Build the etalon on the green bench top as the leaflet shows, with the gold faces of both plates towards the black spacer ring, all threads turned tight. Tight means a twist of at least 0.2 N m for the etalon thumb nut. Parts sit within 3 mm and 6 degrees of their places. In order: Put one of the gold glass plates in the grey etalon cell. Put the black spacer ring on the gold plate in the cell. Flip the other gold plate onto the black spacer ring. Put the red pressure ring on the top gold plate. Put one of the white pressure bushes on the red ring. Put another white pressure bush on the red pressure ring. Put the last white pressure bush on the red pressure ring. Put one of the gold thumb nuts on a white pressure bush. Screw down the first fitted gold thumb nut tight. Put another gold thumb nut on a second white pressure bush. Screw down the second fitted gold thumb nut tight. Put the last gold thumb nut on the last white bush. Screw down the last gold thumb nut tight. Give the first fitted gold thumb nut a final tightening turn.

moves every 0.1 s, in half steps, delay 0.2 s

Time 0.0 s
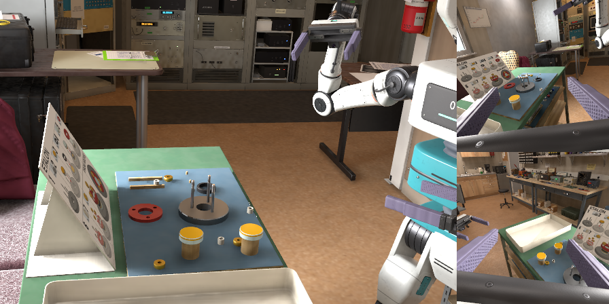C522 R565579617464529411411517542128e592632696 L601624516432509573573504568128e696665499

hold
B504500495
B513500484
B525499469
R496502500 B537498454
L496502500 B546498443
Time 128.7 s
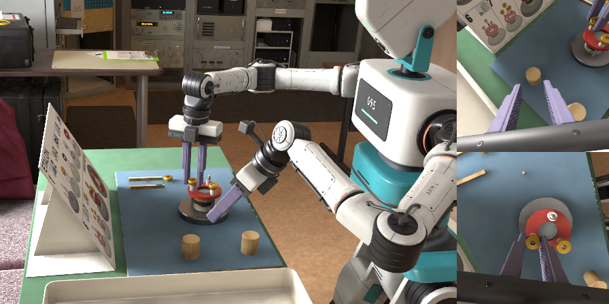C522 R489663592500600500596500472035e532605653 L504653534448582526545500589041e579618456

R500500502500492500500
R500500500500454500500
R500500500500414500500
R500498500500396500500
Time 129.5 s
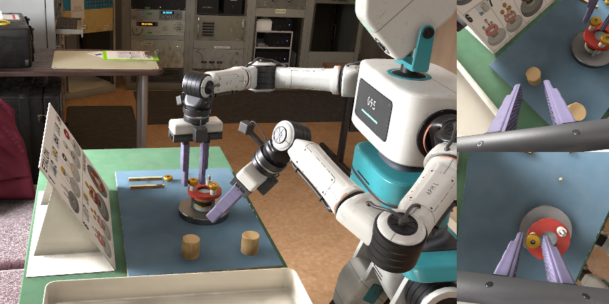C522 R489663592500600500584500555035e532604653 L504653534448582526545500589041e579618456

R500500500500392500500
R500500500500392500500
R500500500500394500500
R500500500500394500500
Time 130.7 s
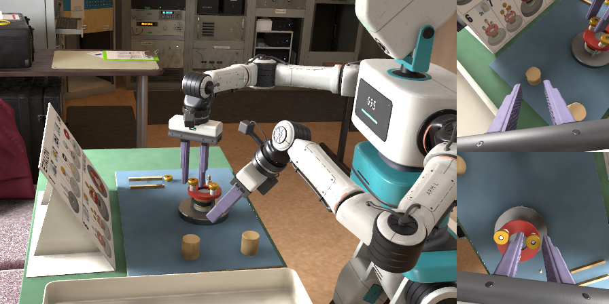C522 R489663592500600500400500509035e532602654 L504653534448582526545500589041e579618456

R500500500500394500500
R500500500500392500500
R500500500500394500500
R500500500500394500500
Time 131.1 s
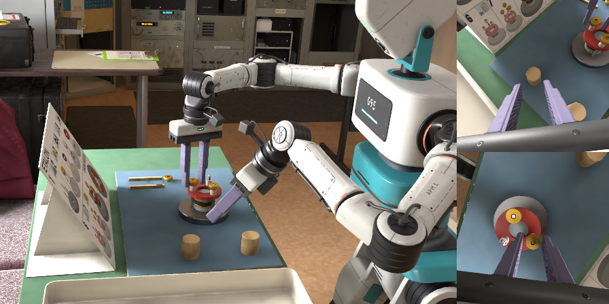C522 R489663592500600500426500433035e532601654 L504653534448582526545500589041e579618456

R500500500500392498500
R500500500500394498500
R500500500500402500500
R498500500500438502500
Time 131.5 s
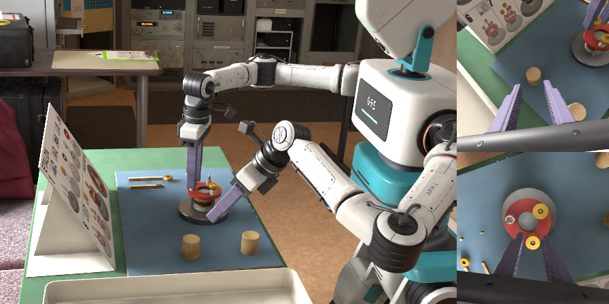C522 R489663592500600500499500400035e532601654 L504653534448582526545500589041e579618456

hold
R500500500
R500500500500500500478
hold
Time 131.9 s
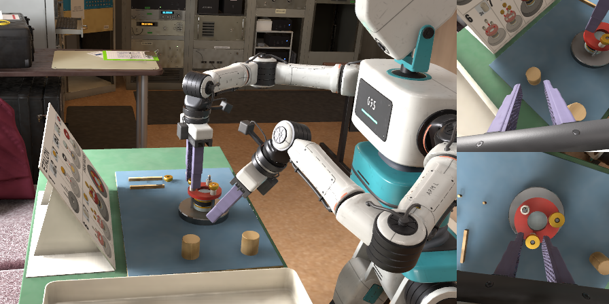C522 R489663592500600500535500406035e532601654 L504653534448582526545500589041e579618456

hold
hold
hold
hold
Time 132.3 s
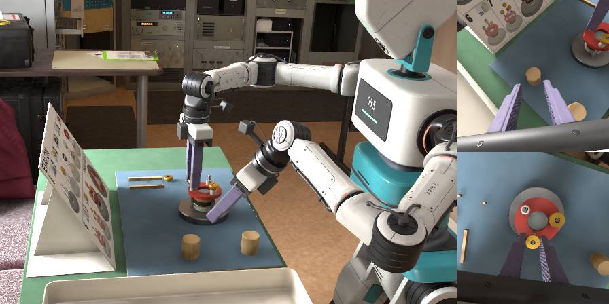C522 R489663592500600500536500407026e532601654 L504653534448582526545500589041e579618456

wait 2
R502500500500546500500
R502500500500592500500
R502500500500606498500
R502500500500606498500
R500500500500606500500
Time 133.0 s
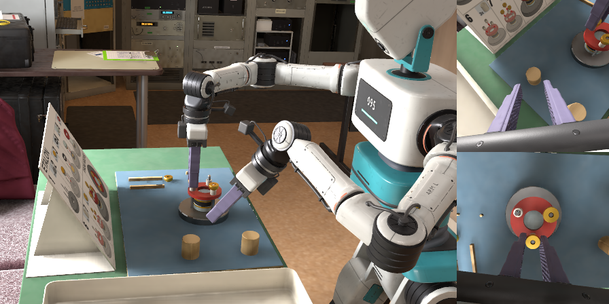C522 R489663592500600500491500400026e532601654 L504653534448582526545500589041e579618456

R500500500500606500500
R500500500500608500500
R500500500500608500500
R500500500500606500500
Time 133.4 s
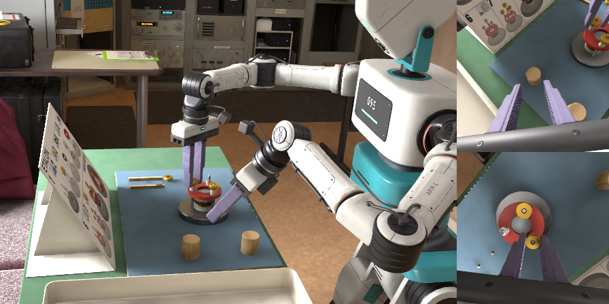C522 R489663592500600500421500438026e532602654 L504653534448582526545500589041e579618456

R500500498500606500500
R500500498500608500500
R500500500500608500500
R500500500500606500500
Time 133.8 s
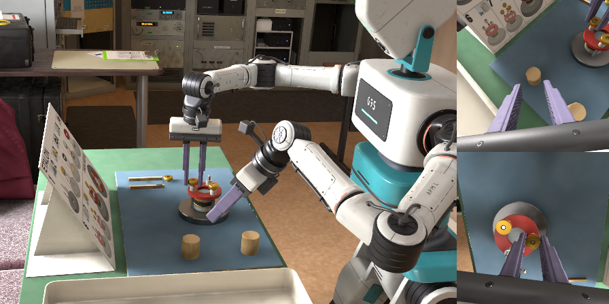C522 R489663592500600500401500516026e532602654 L504653534448582526545500589041e579618456

R500500500500606500500e498496498
R500500500500606500500
R500500500500608500500
R500500500500608500500
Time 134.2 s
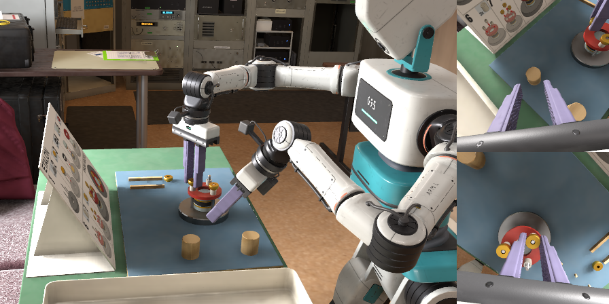C522 R489663592500600500445500583026e532602654 L504653534448582526545500589041e579618456

R500500500500606500500
R500500500500606500500
R500500500500608500500
R500500500500608500500
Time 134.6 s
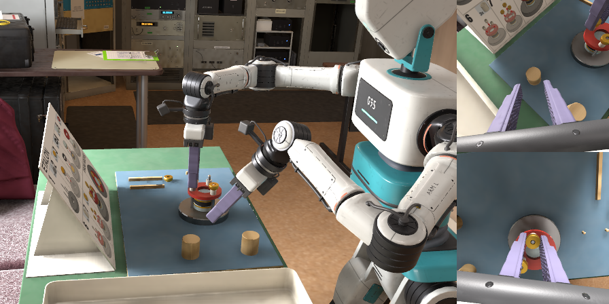C522 R489663592500600500523500597026e532603654 L504653534448582526545500589041e579618456

R500500500500606500500
R500500500500606500500
R500500500500608500500
R500500500500608500500
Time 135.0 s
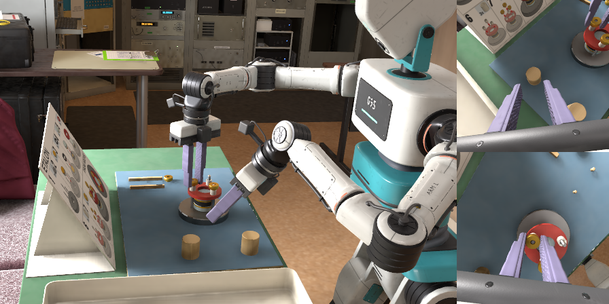C522 R489664592500600500587500549026e532604653 L504653534448582526545500589041e579618456

R500500500500598500510
R500500500500560500500
R500500500500522500500
hold
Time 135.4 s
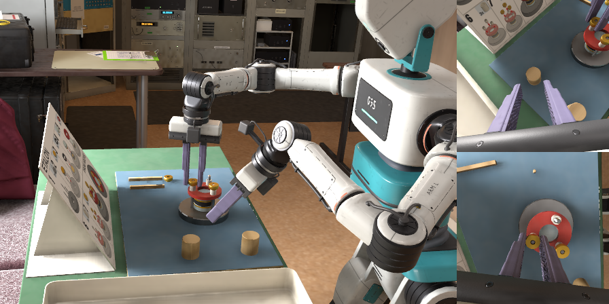C522 R489664592500600500597500476026e532605653 L504653534448582526545500589041e579618456

hold
hold
R500500500500492500500
R500500500500454500500
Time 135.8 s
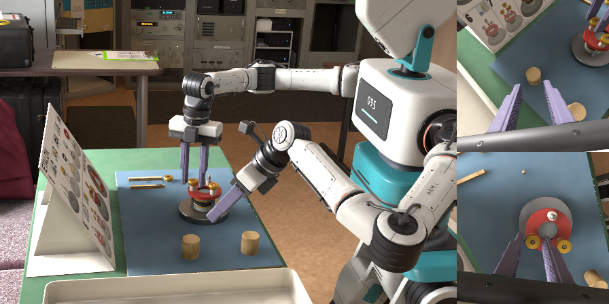C522 R489664592500600500596500472036e532605653 L504653534448582526545500589041e579618456

R500500500500412500500
R500500500500396500500
R500498500500394500500
R500498500500394500500
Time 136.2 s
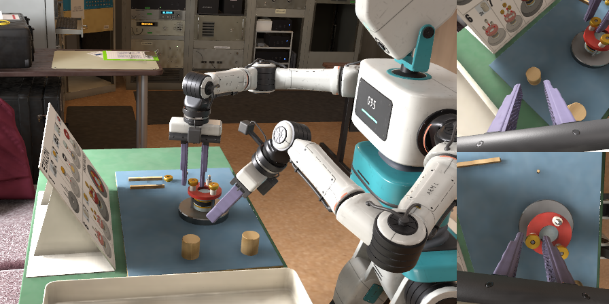C522 R489664592500600500599500517036e532605653 L504653534448582526545500589041e579618456

R500500500500394500500
R500502500500392500500
R500500500500392500500
R500500500500394500500
